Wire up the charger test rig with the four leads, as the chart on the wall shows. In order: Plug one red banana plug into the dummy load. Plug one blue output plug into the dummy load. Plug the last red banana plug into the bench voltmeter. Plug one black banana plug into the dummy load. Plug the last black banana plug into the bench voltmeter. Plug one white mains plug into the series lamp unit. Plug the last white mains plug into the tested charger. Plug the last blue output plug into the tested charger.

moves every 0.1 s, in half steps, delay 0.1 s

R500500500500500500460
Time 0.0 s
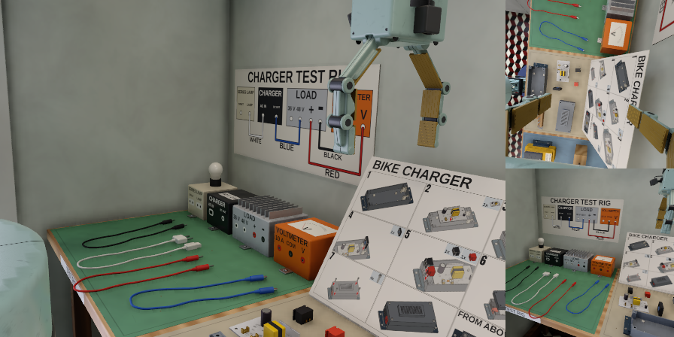C510 R553521422500600500584500554176e495346374

R491504509500504500460
R476512522500508500460
R455522541500516500460
R437530556500526500460
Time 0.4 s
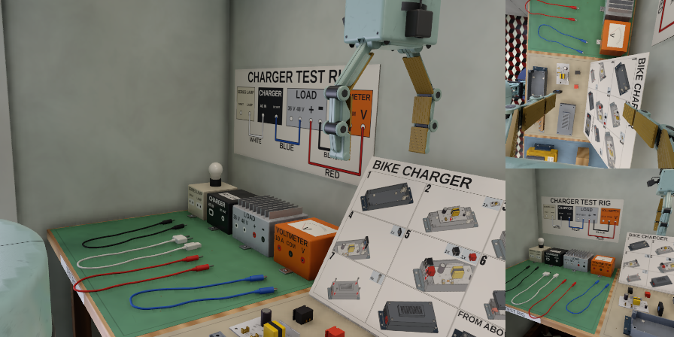C510 R550523425500600500586500550153e494347375

R426536564500532500460
R422538569500536500460
R426536567502538501460
R428534564503538502460
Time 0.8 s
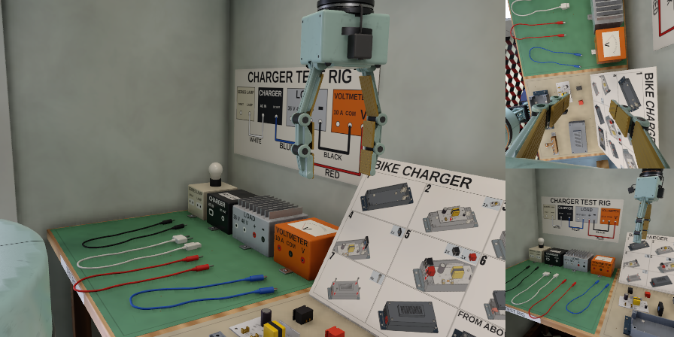C510 R535531439501600499596499528095e489349387

R432534559503538502460
R435534559503538502500
R436530557503538502500
R437530556503540502500
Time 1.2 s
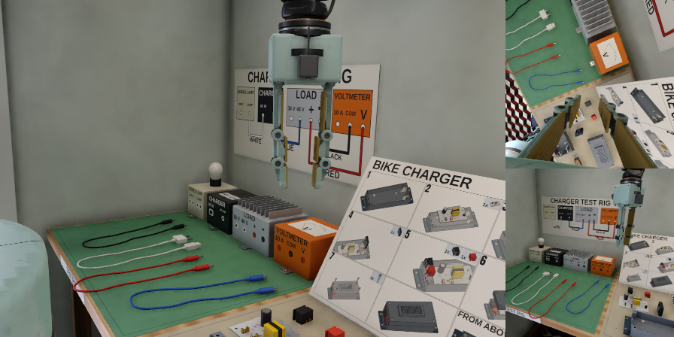C510 R520537451501600499600499500048e484353398

R437530556503540502500
R440530555503538502500
R440530555502538501500
R439530557502538501500
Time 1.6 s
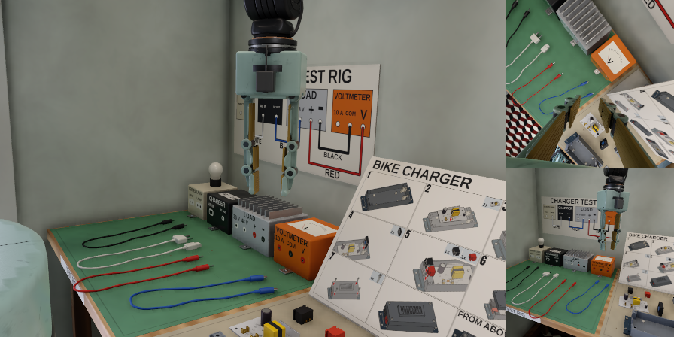C510 R507544463501600499596499472048e478358408

R437530558503538502500
R437530556503538502500
R436532557503540502500
R434534560503540502500
